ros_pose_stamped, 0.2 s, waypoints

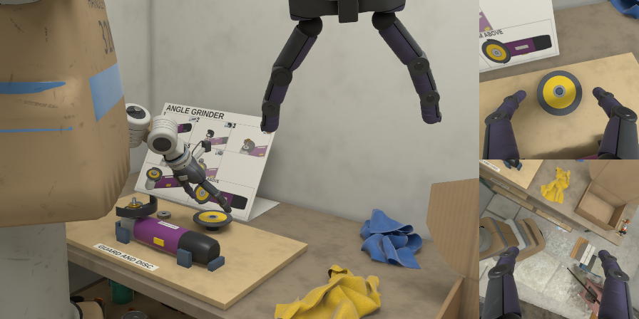R 306 -178 1235, 27 24 -93, 87 -48 13, 126, tips 0 -74 146, 0 74 147. L 388 556 877, 54 26 -80, 44 -90 0, 110, tips 0 63 146, 0 -63 146. Base. Camera 53 -583 1316, 33 91 -27, 94 -33 4
right_pose: {position: {x: 0.3059, y: -0.1780, z: 1.2348}, orientation: {x: -0.841, y: -0.509, z: -0.181, w: 0.034}}
right_gripper: {position: 0.1261}
right_thumb: {thumb_x: 0.0000, thumb_y: -0.0744, thumb_z: 0.1461}
right_index: {index_x: 0.0000, index_y: 0.0737, index_z: 0.1467}
left_pose: {position: {x: 0.3884, y: 0.5562, z: 0.8770}, orientation: {x: -0.924, y: -0.213, z: -0.310, w: 0.072}}
left_gripper: {position: 0.1097}
left_thumb: {thumb_x: 0.0000, thumb_y: 0.0635, thumb_z: 0.1461}
left_index: {index_x: 0.0000, index_y: -0.0628, index_z: 0.1464}
base: {forward: 0.0000, left: 0.0000, turn_left: 0.000}

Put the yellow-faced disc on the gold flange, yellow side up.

right_pose: {position: {x: 0.3059, y: -0.1781, z: 1.2347}, orientation: {x: -0.841, y: -0.509, z: -0.180, w: 0.034}}
right_index: {index_x: 0.0000, index_y: 0.0736, index_z: 0.1468}
left_pose: {position: {x: 0.3950, y: 0.5598, z: 0.8603}, orientation: {x: -0.923, y: -0.212, z: -0.312, w: 0.075}}
left_gripper: {position: 0.1099}
left_thumb: {thumb_x: 0.0000, thumb_y: 0.0627, thumb_z: 0.1453}
left_index: {index_x: 0.0000, index_y: -0.0635, index_z: 0.1463}
